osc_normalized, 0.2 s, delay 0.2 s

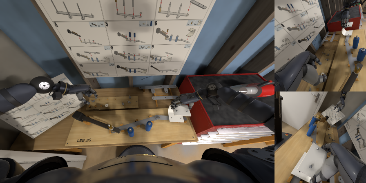R 396 -321 141, -7 4 -100, 10 99 3, 96, tips 14 -13 122, 21 108 123, 4 108 125, -12 108 122, -28 100 105. L 424 259 251, -15 -20 -97, -71 70 -3, 22, tips 15 -21 125, 15 -73 126, 6 -43 74, -10 -40 66, -22 -39 59. Base. Camera 124 -3 725, 59 -3 -80, -4 -100 0

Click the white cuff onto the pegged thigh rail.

[0.000, -0.001, 0.017, 0.000, 0.000, 0.000, -0.90, 0.007, 0.001, 0.000, 0.000, 0.000, 0.000, 0.000, 0.000, 0.000, -0.006, -0.005, -0.004, 0.000, 0.000, 0.000, 0.000, 0.000, 0.000, 0.000, 0.000, 0.000, 0.54, 0.000, 0.000, 0.000, 0.000, 0.000, 0.000, 0.000, 0.000, 0.000, 0.000, 0.000, 0.000, 0.000, 0.000, 0.000, 0.000, 0.000, 0.000]
